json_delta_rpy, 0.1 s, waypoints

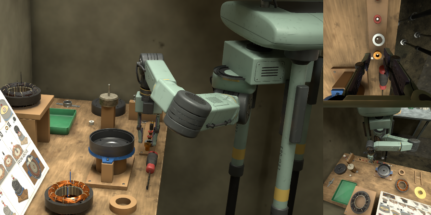R 454 -111 53, -1 0 -100, -93 38 1, 32. Base. Camera 946 1387 768, -31 -88 -36, -95 31 6

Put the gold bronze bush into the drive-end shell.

{"arm": {"position": {"x": 5.3, "y": -9.7, "z": -0.1}, "rotation": {"roll": 0.2, "pitch": -0.5, "yaw": 0.5}}, "base": {"forward": -4.0, "left": 6.2, "turn_left": 0.1}}
